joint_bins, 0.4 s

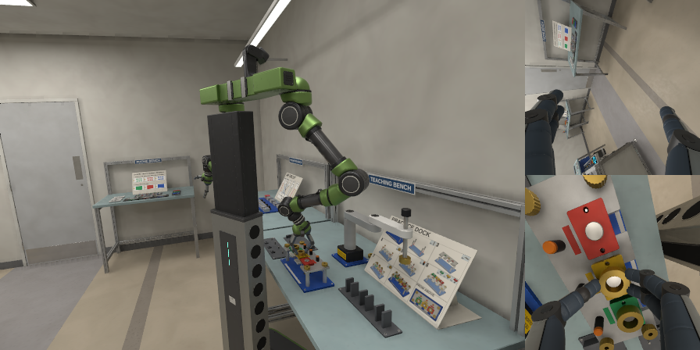R joints -100 -48 120 -20 -104 -34, 108 -203 937, -5 2 -100, -70 71 5, 31, tips 0 -23 143, 12 24 146, -12 25 146. L joints 88 -12 135 0 -108 0, 93 630 1173, 3 82 -58, -2 -58 -82, 126, tips 0 75 145, 12 -74 147, -12 -74 147. Torso joints 839. Base. Camera -887 -970 1522, 69 70 -16, 70 -71 -6

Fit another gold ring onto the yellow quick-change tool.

128 128 127 128 128 128 65 128 102 140 128 150 136 128 150 136 128 128 128 128 128 128 255 128 128 128 128 128 128 128 128 128 128 128 128 128
